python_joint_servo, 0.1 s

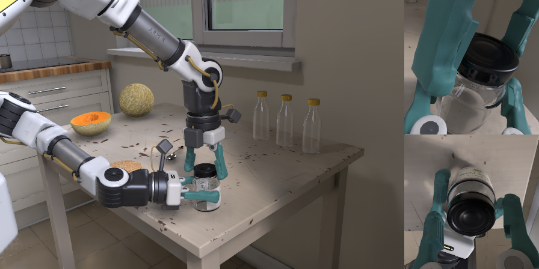R joints -32 54 -33 86 35 50 155, 528 -104 86, 0 0 -100, 22 -98 0, 66. L joints 30 117 65 97 -38 -47 109, 532 -107 43, 85 -52 -14, -52 -85 1, 72. Torso joints 635. Camera 73 -600 384, 64 70 -31, 73 -68 -4
right.servo_j([-0.563, 0.941, -0.569, 1.508, 0.604, 0.871, 2.704])
right.gripper.move(0.066)
left.servo_j([0.530, 2.037, 1.130, 1.692, -0.670, -0.813, 1.899])
left.gripper.move(0.072)
torso.move(0.635)

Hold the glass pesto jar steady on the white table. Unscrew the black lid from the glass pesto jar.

right.servo_j([-0.564, 0.940, -0.569, 1.508, 0.603, 0.871, 2.703])
left.servo_j([0.527, 2.037, 1.131, 1.691, -0.668, -0.813, 1.898])
